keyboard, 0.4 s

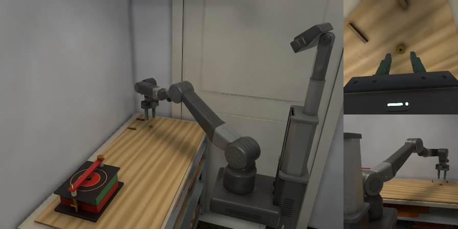R -137 812 1663, 0 100 0, 75 0 66, 44. Base. Camera 896, 0 43 90, 100 0 0

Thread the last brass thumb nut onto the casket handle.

> d1 f18 s2
